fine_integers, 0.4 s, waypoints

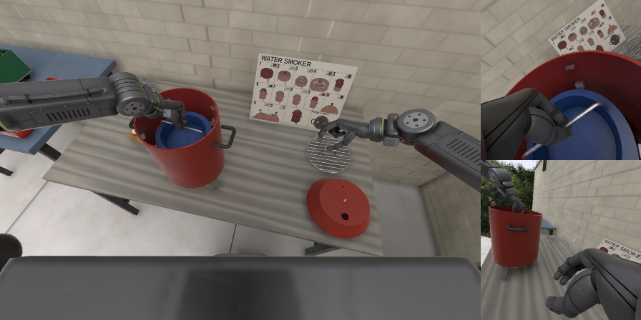R 465 -258 280, -17 55 -82, 80 57 21, 25, tips 13 20 104, 20 58 106, 6 58 105, -9 34 56, -18 33 50. L 518 180 291, -13 -11 -99, -95 30 9, 0, tips 13 -33 105, 19 -42 105, 4 -40 104, -10 -39 102, -23 -46 91. Base. Head 0 59. Camera 122 0 754, 51 0 -86, 0 -100 0
46468,-25842,28037,-11482,-24002,-6103,2518,1294,2031,10446,1993,5783,10561,553,5836,10531,-867,3400,5555,-1816,3254,5008,51760,17998,29148,17673,-23920,130,0,1308,-3306,10491,1935,-4197,10547,413,-3956,10394,-1011,-3872,10235,-2260,-4553,9145,0,0,0,15,10304

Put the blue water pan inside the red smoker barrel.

46451,-25839,28038,-11479,-24003,-6109,2543,1305,2008,10448,1991,5789,10559,551,5861,10529,-869,3403,5553,-1794,3253,5019,51816,18003,28404,18478,-23283,205,0,1485,-4843,9968,1706,-3263,10167,331,-3915,10366,-968,-3664,10135,-2261,-4526,9137,-6,26,0,-13,10311
